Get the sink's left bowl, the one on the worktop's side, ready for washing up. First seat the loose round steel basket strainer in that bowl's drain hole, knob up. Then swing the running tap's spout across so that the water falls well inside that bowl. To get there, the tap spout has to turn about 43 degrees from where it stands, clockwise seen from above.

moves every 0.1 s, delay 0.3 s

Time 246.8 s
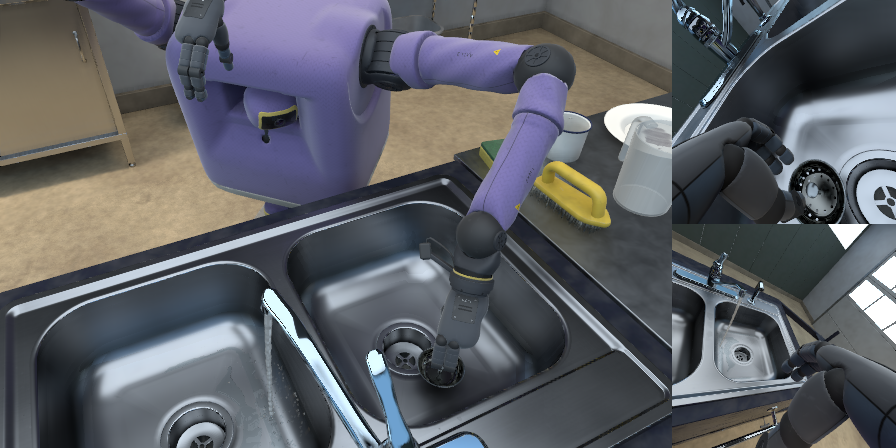C541 R450595446500600501465501406083t517489604i526592607m507592607e386566490 L542677379502600508529492595030t516483605i526437607m507437607e582594452

hold
R499500502
hold
hold
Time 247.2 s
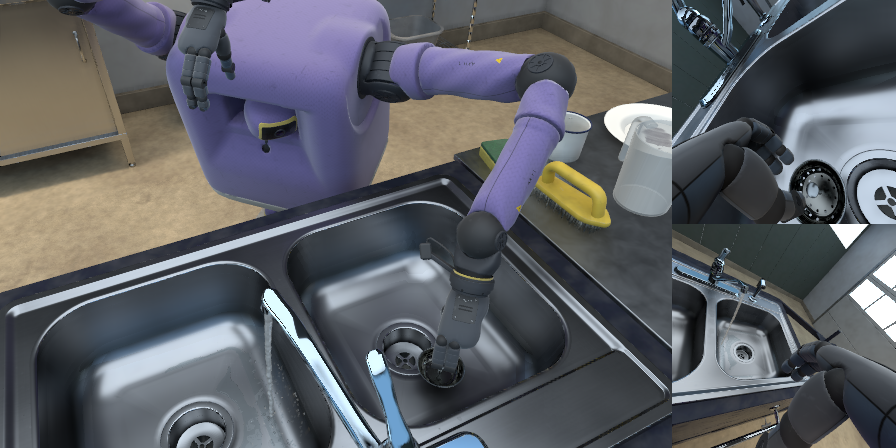C541 R450598447500600501465501406083t517489604i526592607m507592607e386571488 L542677379502600508530492595030t516483605i526437607m507437607e584597453

hold
hold
hold
hold
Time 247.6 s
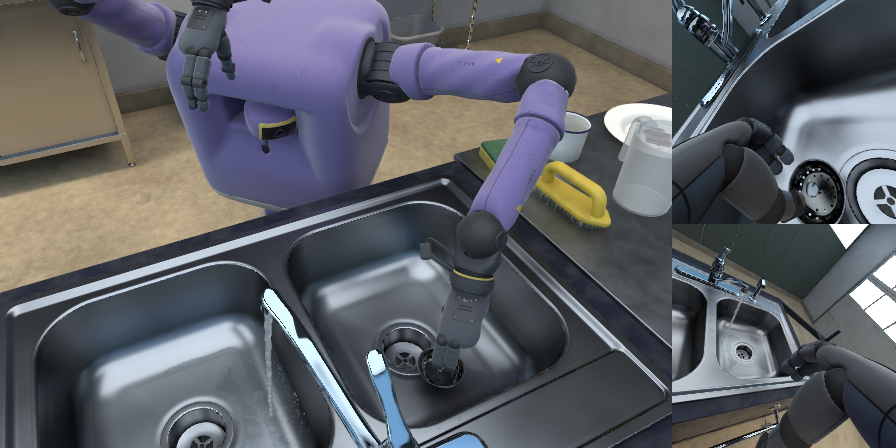C541 R450599447500600501465501406083t517489604i526592607m507592607e386571488 L542677379502600508530491595030t516483605i526437607m507437607e584597453

hold
hold
hold
hold
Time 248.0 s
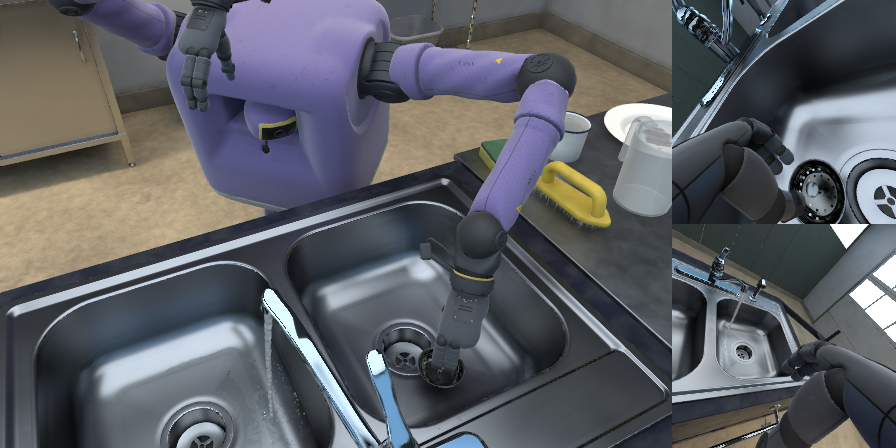C541 R450599447500600501465501406083t517489604i526592607m507592607e386571488 L542677379502600508530491595030t516483605i526437607m507437607e584597453

hold
hold
hold
hold
